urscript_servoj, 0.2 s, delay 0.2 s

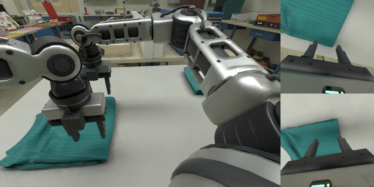R joints 111 39 -108 89 -74 86 81, 493 -202 897, 0 0 -100, -57 -82 0, 60. L joints 111 -1 -98 95 110 -80 58, 332 -89 897, 0 0 -100, -57 -82 0, 59. Torso joints 289. Base. Head -43 37. Camera 103 -60 1176, 58 -54 -60, -68 -73 0
servoj([1.9309, 0.6840, -1.8924, 1.5483, -1.2975, 1.4937, 1.4196]) # right
rq_move(117) # right
servoj([1.9386, -0.0179, -1.7093, 1.6638, 1.9252, -1.4034, 1.0169]) # left
rq_move(118) # left
set_torso([0.289])
set_base([0.000, 0.000, 0.0000])
set_head([-0.7524, 0.6479])

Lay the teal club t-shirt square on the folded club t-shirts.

servoj([1.9306, 0.6796, -1.8922, 1.5472, -1.2972, 1.4946, 1.4224]) # right
servoj([1.9385, -0.0118, -1.7092, 1.6704, 1.9239, -1.4019, 1.0180]) # left
set_base([0.000, 0.000, -0.0662])
